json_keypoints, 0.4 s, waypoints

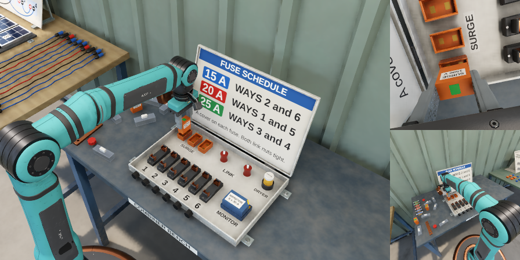R 609 -196 75, 0 0 -100, -94 34 0, 43. Camera -330 -598 1032, 67 26 -70, 35 -94 -1
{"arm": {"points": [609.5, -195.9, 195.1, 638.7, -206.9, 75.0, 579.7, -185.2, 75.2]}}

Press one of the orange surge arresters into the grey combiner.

{"arm": {"points": [610.0, -195.3, 169.9, 634.6, -204.6, 49.9, 584.7, -186.3, 50.0]}}
